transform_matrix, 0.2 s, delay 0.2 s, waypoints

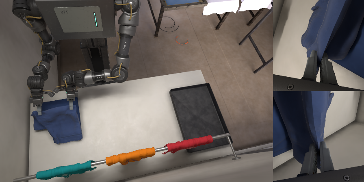R 469 -342 949, 67 -13 -73, 74 23 63, 8. L 450 -148 949, 67 -13 -73, -74 -22 -64, 8. Base. Camera 860 160 2089, -39 11 -91, 11 99 7
right matrix: -0.085 0.739 0.669 0.469 0.965 0.228 -0.129 -0.342 -0.248 0.634 -0.732 0.949; gripper: 0.008
left matrix: 0.082 -0.738 0.670 0.450 -0.966 -0.225 -0.130 -0.148 0.247 -0.636 -0.731 0.949; gripper: 0.008
base: 0.000 0.000 0.000

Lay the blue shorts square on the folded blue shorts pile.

right matrix: -0.073 0.710 0.700 0.445 0.966 0.226 -0.129 -0.344 -0.250 0.667 -0.702 0.928; gripper: 0.005
left matrix: 0.077 -0.717 0.693 0.427 -0.965 -0.228 -0.128 -0.150 0.249 -0.659 -0.709 0.928; gripper: 0.005
